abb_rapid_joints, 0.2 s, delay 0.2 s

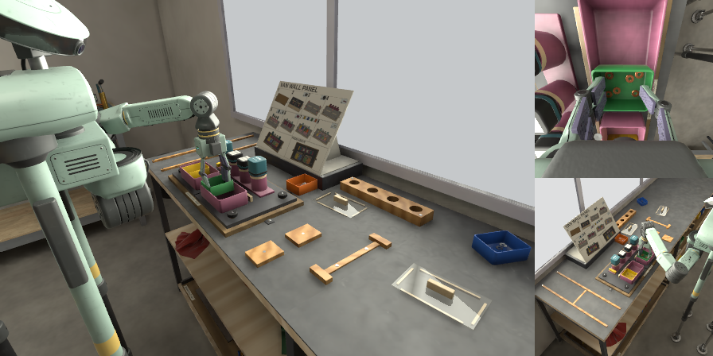R joints -95 104 69 131 65 95 -129, 522 144 86, 0 0 -100, -100 1 0, 59. Torso joints 583. Base. Camera 163 -751 514, 48 77 -42, 83 -55 -7
MoveAbsJ [-95.3,104.3,69.2,131.1,65.4,95.4,-128.7], vmax, fine, tool0;
g_MoveTo 59.2;
Set_torso [583.1];
Set_base [0.0,0.0,0.0];

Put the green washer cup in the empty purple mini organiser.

MoveAbsJ [-95.4,103.8,70.5,131.7,66.6,94.6,-128.9], vmax, fine, tool0;
g_MoveTo 59.5;
Set_base [0.0,0.1,0.0];
